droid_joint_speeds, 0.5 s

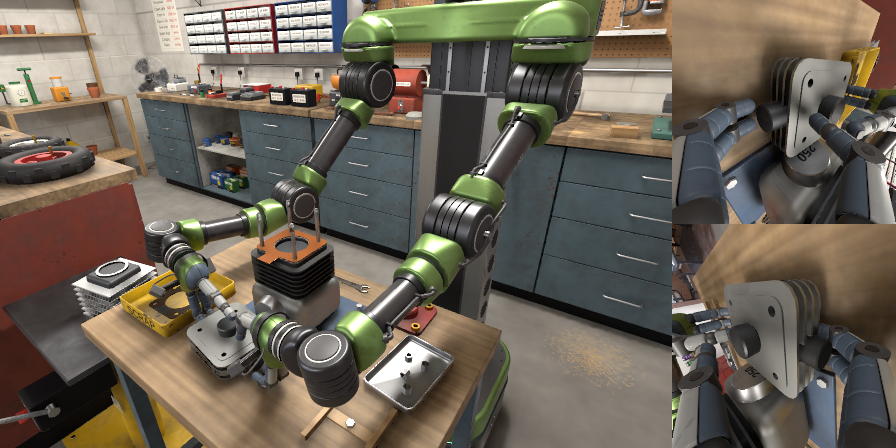R joints 15 38 58 83 -98 96, 696 -175 38, 9 67 -74, -10 -73 -68, 105, tips 0 -86 141, 12 37 147, -12 37 147. L joints -7 54 28 84 -90 82, 712 -60 40, -9 -69 -72, -10 -71 70, 59, tips 0 37 146, 12 -39 145, -12 -38 145. Torso joints 444. Base. Camera 1027 395 549, -70 -56 -44, -61 79 -4

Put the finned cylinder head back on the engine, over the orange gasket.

[-0.03, -0.01, 0.03, 0.00, 0.03, 0.01, 0.19, 0.000, 0.000, 0.000, 0.000, -0.007, 0.000, 0.000, -0.006, -0.001, 0.04, 0.00, 0.01, -0.01, -0.03, 0.00, 0.56, 0.000, 0.000, 0.000, 0.000, 0.003, 0.000, 0.000, 0.002, 0.000, 0.000, 0.000, 0.000, 0.000]
